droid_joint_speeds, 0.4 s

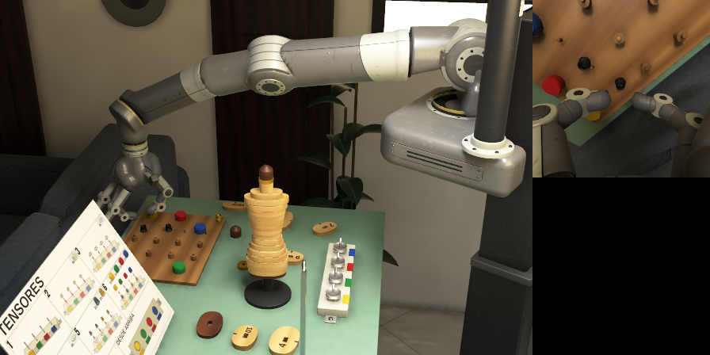R joints -34 91 -39 36 26 73 -82, 748 274 55, 0 0 -100, 34 94 0, 25, tips 0 -25 158, 30 124 157, 0 23 160, -30 124 157. Torso joints 903. Base. Camera -520 1336 981, 56 -69 -45, -78 -63 -1

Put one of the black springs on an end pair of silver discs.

[0.01, 0.00, 0.03, -0.01, -0.02, -0.01, 0.01, 0.84, 0.000, 0.000, 0.000, 0.000, 0.000, 0.000, 0.000, 0.000, 0.000, 0.000, 0.000, 0.000, -0.083, 0.000, 0.000, 0.000]
